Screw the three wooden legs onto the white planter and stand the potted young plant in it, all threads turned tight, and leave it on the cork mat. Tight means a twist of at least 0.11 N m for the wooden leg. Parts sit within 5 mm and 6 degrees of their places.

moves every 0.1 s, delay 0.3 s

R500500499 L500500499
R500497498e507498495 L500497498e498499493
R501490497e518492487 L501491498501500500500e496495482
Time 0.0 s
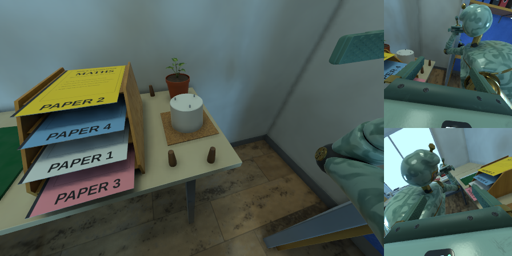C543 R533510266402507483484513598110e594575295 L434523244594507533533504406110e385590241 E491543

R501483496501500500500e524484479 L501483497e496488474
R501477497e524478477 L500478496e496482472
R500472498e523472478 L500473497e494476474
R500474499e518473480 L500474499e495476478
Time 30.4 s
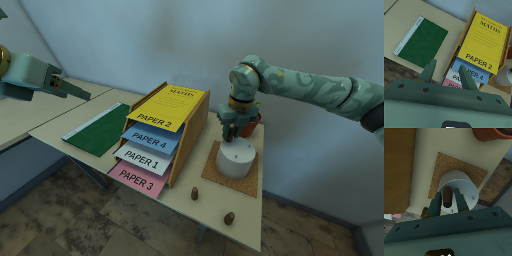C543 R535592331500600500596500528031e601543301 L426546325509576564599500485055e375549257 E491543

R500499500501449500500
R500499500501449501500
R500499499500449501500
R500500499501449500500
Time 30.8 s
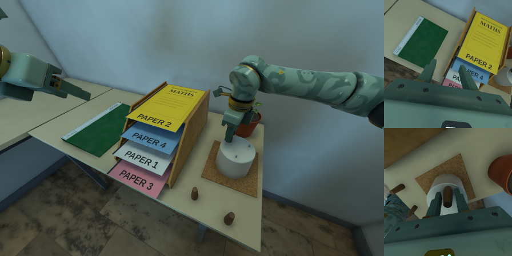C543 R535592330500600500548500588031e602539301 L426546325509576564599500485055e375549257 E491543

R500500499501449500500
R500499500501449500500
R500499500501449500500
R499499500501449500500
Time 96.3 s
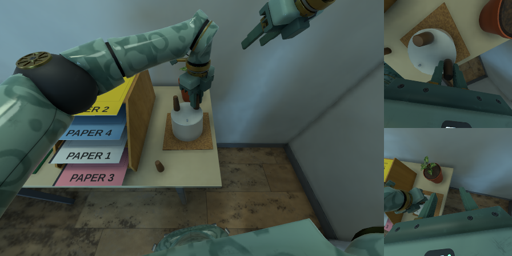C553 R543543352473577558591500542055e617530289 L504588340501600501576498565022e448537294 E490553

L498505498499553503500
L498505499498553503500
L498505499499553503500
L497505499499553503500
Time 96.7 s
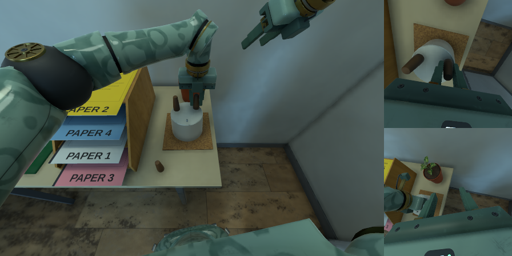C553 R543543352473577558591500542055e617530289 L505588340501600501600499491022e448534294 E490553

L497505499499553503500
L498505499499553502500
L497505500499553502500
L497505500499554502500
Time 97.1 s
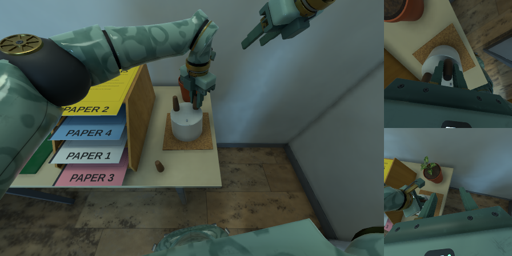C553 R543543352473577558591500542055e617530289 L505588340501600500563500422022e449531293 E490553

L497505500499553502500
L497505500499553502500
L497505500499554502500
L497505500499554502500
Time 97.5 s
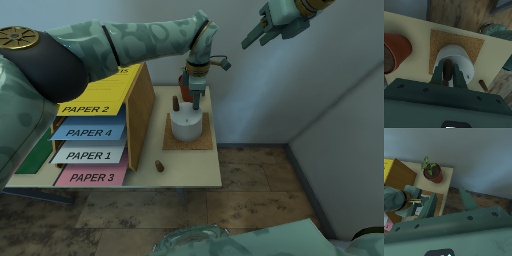C553 R543543352473577558591500542055e617530289 L505588340501600501488501401022e449529293 E490553

L497505501498553502500
L497505501498549503510
L497505500499531502509
L498505500
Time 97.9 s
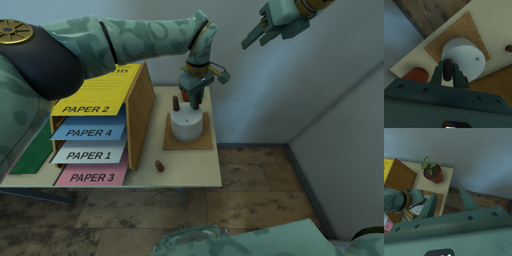C553 R543543352473577558591500542055e617530289 L505588340501600501420502440022e449528293 E490553

L500498499500502501500
L500495499500497501500
L500495499501478500500
L500498499501458499500
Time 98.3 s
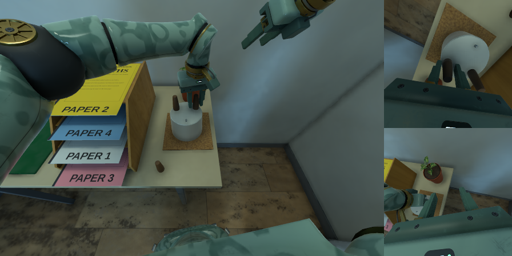C553 R543543352473577558591500542055e617530288 L504589339501600500404501473031e449527292 E490553

L500499500501449499500
L500499500501447499500
L500499499501448499500
L500500499501447499500
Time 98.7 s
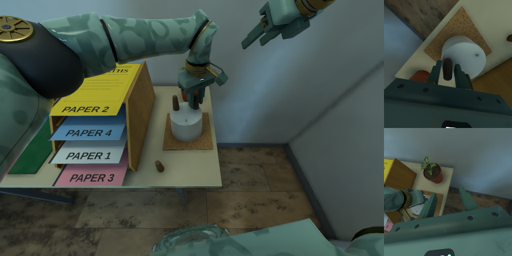C553 R543543352473577558591500542055e617530288 L504588339500600501424501435031e449527292 E490553

L500500499501447499500
L500499499501447499500
L500499500501448499500
L500500500501448500500
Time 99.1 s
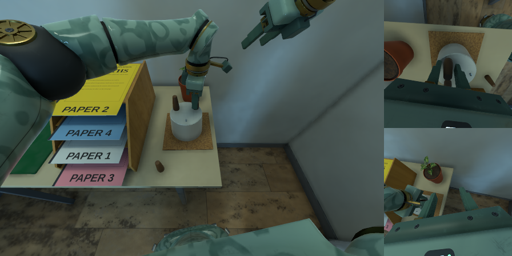C553 R543543352473577558591500542055e617530288 L504588339500600500504500400031e449528293 E490553

L500500499501448500500
L500500499501447499500
L500499500502447499500
L500499500501448499500
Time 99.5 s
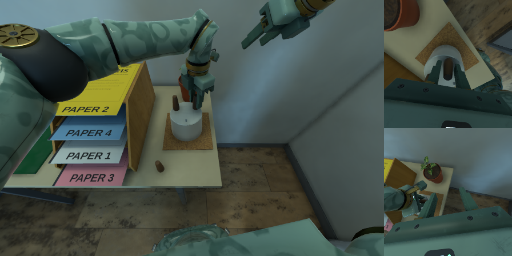C553 R543543352473577558591500542055e617530288 L504588340500600500567500426031e450528293 E490553

L500500499501447499500
L500500499501447499500
L500499499501448499500
L500499499501448500500
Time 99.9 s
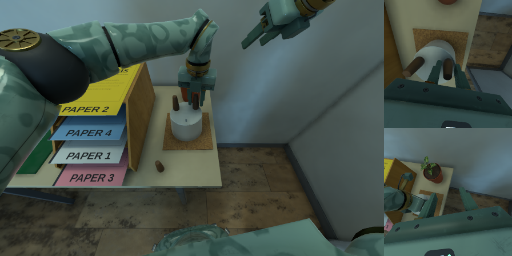C553 R543543352473577558591500542055e617530288 L504588340500600500600500497031e449530293 E490553

L500500499501447500500
L500500500501447499500
L500499500501447499500
L500499499501447499500
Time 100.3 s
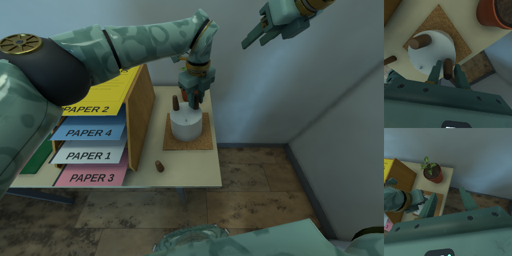C553 R543543352473577558591500542055e617530288 L504588339500600500572500570031e449531293 E490553

L500500499501447499500
L500500499501447499500
L500499499501447499500
L500499499501451500500
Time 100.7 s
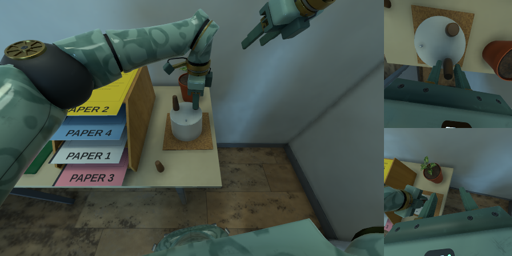C553 R543543352473577558591500542055e617530288 L504588340500600500499500600031e449533293 E490553

L500500499501470500500
hold
L500499500
hold
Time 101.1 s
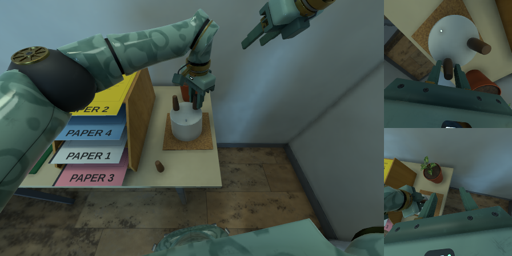C553 R543543352473577558591500542055e617530288 L504588340500600500432499573031e448535294 E490553

hold
L500499499500500500469
hold
hold
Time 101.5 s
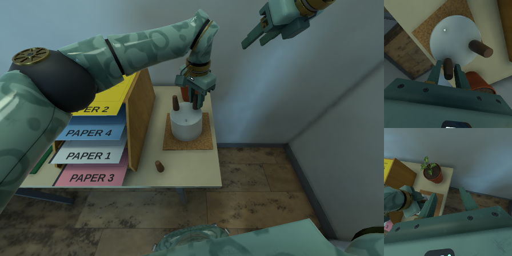C553 R543543352473577558591500542055e617530288 L504588340500600501430499571031e448535294 E490553

L500500499
L500502499
L500504499
L500505499
hold
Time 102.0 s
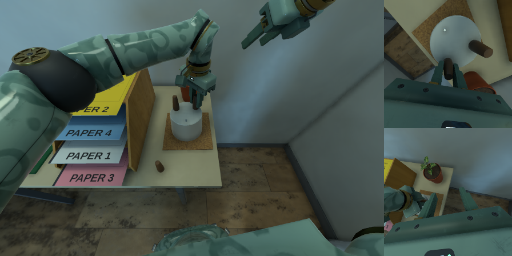C553 R543543352473577558591500542055e617530288 L504588340500600501430499571022e448535294 E490553

L500504499499504500500
L500504499499522500500
L500504499499542501500
L499504499498551501500
L499504499498553501500
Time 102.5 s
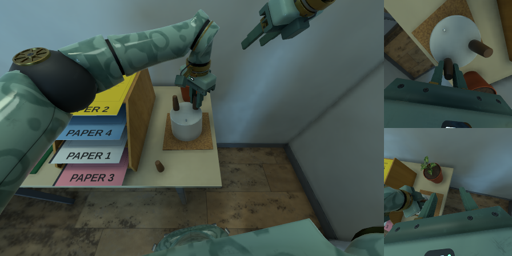C553 R543543352473577558591500542055e617530289 L504588340500600501431499573022e449535294 E490553

L499504499498554501500
L499505500498554502500
L499504500499554502500
L499504500499553501500
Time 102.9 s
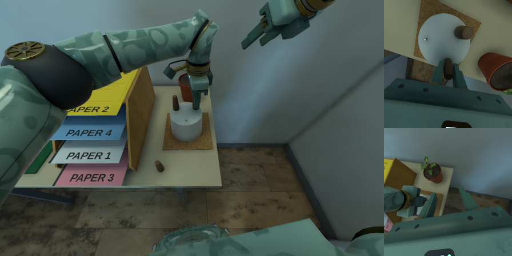C553 R543543352473577558591500542055e617530289 L504588340500600501494499600022e448533294 E490553

L499505500498553501500
L499505500499553502500
L499504500499553502500
L499505500499553502500
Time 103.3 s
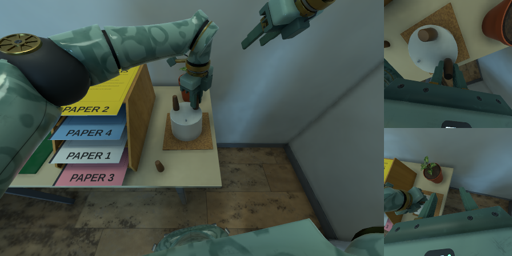C553 R543543352473577558591500542055e617530289 L504588340501600501568499573022e448531293 E490553

L499505500499553502500
L498505500499553502500
L499504500499553502500
L499505500499554502500
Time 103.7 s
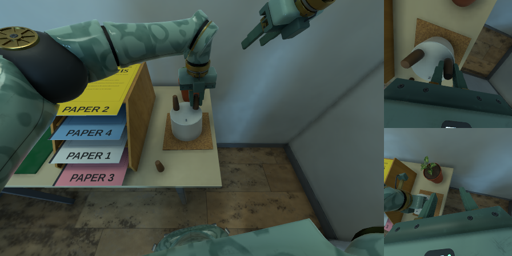C553 R543543352473577558591500542055e617530289 L505588340501600501600499502022e449529293 E490553

L499505500499554502500
L499505500500554502500
L499505500500554502500
L499505500499553502500
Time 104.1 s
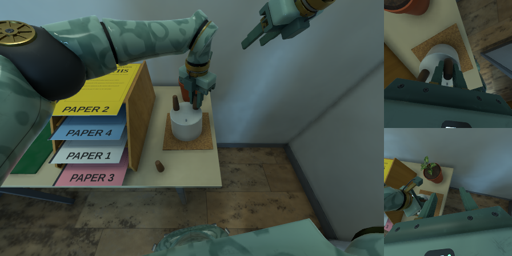C553 R543543352473577558591500542055e617530289 L504588340501600500572499430021e449528293 E490553

L499505500499553502500
L499505500499553501500
L499505500499553501500
L499505500498553502500
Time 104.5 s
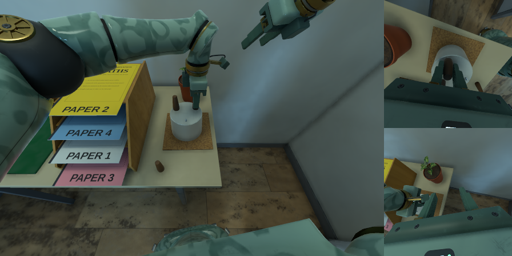C553 R543543352473577558591500542055e617530289 L504588340500600501499501400021e450526292 E490553

L499505500498553502500
L499504499498550502510
L498504499499531502500
L499503499499511501500
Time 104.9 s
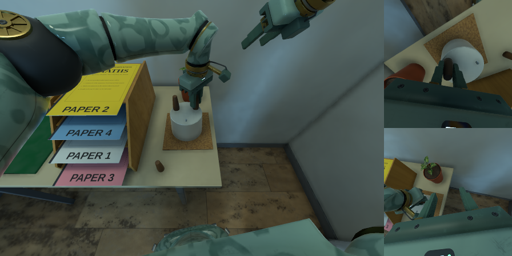C553 R543543352473577558591500542055e617530289 L504588340501600501428501431021e450525292 E490553

L500498499
L500495499500496500500
L500496500501478500500
L500498500501458500500
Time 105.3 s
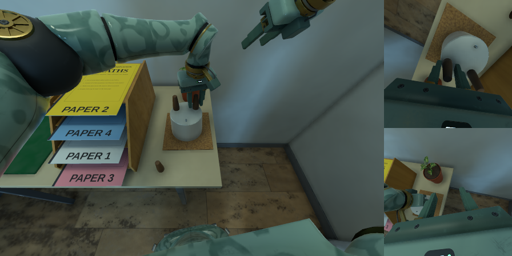C553 R543543352473577558591500542055e617530288 L504589339500600500404500472031e450525292 E490553

L500499499501449499500
L500499499501448499500
L500499499501447499500
L500500500501447499500
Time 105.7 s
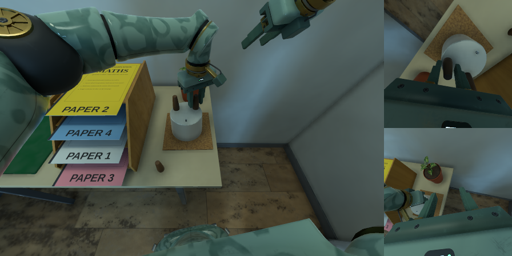C553 R543543352473577558591500542055e617530288 L504588340500600501418500442031e450525292 E490553

L500500500501448499500
L500499499501448499500
L500499499501447500500
L500500499501447500500
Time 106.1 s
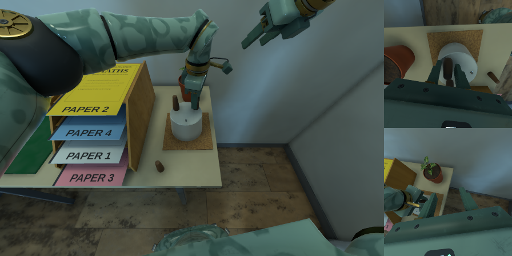C553 R543543352473577558591500542055e617530288 L504588340500600500485500401031e450525292 E490553

L500500500502448499500
L500499500502448499500
L500499499501447499500
L500500499501447499500
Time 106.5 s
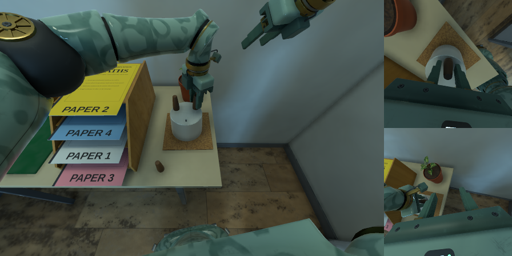C553 R543543352473577558591500542055e617530288 L504588339500600500560500420031e450526292 E490553

L500500499501448499500
L500500499501448499500
L500499499501447499500
L500499500501447500500
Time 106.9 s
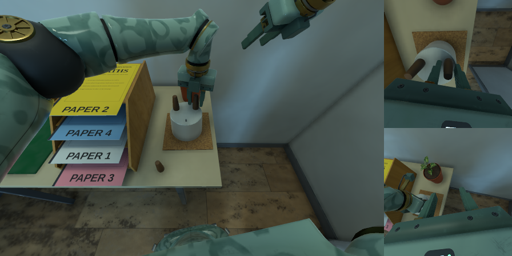C553 R543543352473577558591500542055e617530288 L504588340500600501599500488031e450527292 E490553

L500499500501447500500
L500500499501448499500
L499500499501447499500
L499500499501447499500
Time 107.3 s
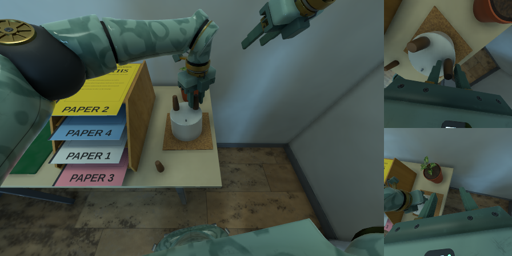C553 R543543352473577558591500542055e617530288 L504588340500600501578500563031e450528292 E490553

L500499499501448499500
L501499500501448499500
L500499500501448499500
L500500499501451499500
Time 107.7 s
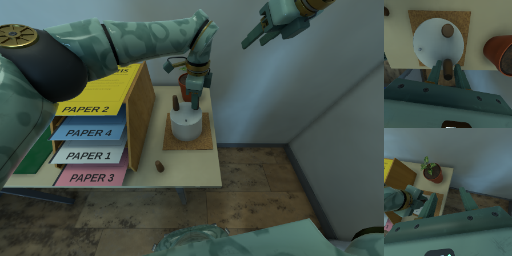C553 R543543352473577558591500542055e617530288 L504588339500600500509500600031e449529293 E490553

L500500499501469500500
L500500499500489500500
hold
hold
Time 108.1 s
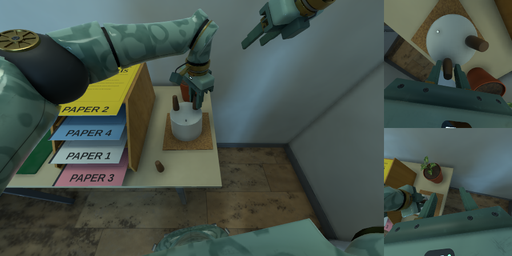C553 R543543352473577558591500542055e617530288 L504588340500600501436500577031e449530293 E490553

L500499500500501500469
hold
hold
L500500499
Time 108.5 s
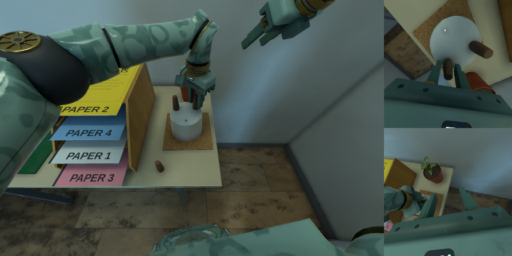C553 R543543352473577558591500542055e617530288 L504588339500600500429500571031e449530293 E490553

L500502499
L500503499
L500505499
L500505499500500500500
L500504499500503500500
L500504499499522500500
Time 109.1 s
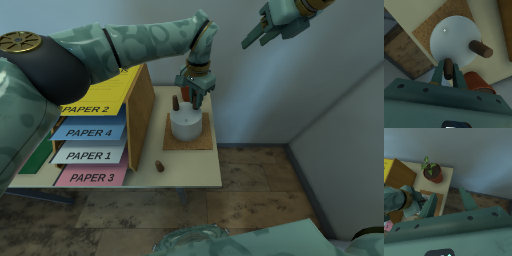C553 R543543352473577558591500542055e617530289 L504588340500600501430500571021e449530293 E490553

L499504499499542501500
L499504499499551501500
L499504499498553502500
L499504499498554502500
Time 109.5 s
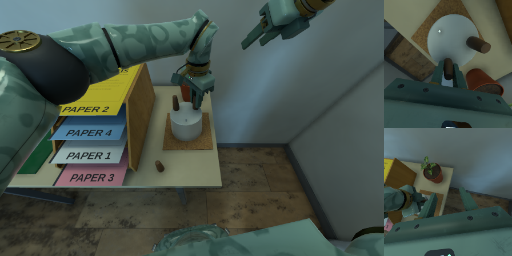C553 R543543352473577558591500542055e617530289 L504588340500600501447499585021e449530293 E490553

L499504499498554501500
L499504499498553501500
L499504499498553502500
L499504499498553502500
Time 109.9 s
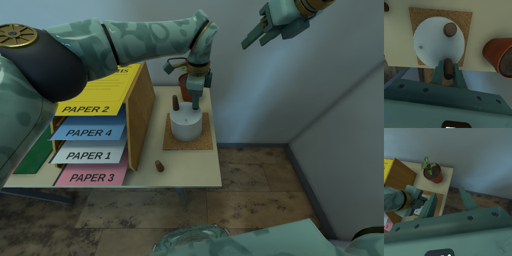C553 R543543352473577558591500542055e617530289 L504588340500600501524499597021e449529293 E490553

L499504499498553502500
L499504499498554502500
L499504499499553502500
L499505499499553502500
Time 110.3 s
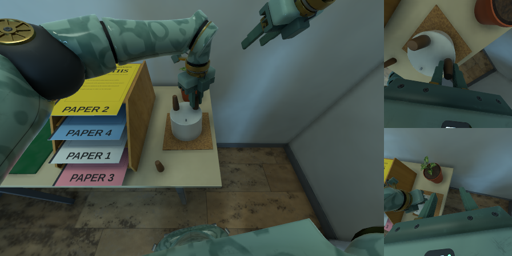C553 R543543352473577558591500542055e617530289 L504588340501600501586499551021e449527293 E490553

L499505499499553503500
L499504499499553503500
L499504499499554502500
L499505499499554502500
